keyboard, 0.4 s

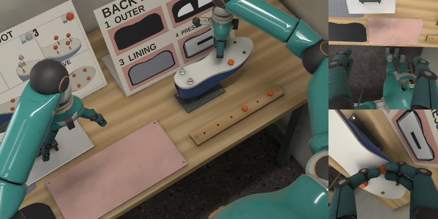R 121 1248 970, 0 100 0, 7 0 100, 7, tips 0 -14 129, 12 11 131, -12 10 132. L -245 1029 559, 0 100 0, 86 0 52, 126, tips 0 75 145, 12 -74 147, -12 -74 147. Base. Camera 1386, -3 85 52, 100 4 0

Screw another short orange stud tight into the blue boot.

R> a1 r1 e50 x7
